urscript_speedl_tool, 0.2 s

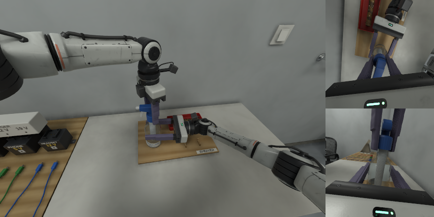R -65 430 362, -100 0 -6, -6 0 100, 74. L -43 355 364, 0 100 1, 51 0 -86, 44. Base. Head -7 40. Camera 536, 0 64 76, 100 0 0

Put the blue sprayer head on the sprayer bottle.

speedl(in_tool([0.000, 0.000, 0.000, 0.00, 0.00, 0.00]), a=5) # right
rq_move(127) # right
speedl(in_tool([0.005, -0.006, 0.002, 0.00, 0.00, 0.00]), a=5) # left
rq_move(187) # left
set_base([0.000, 0.000, 0.00])
set_head([0.00, 0.00])
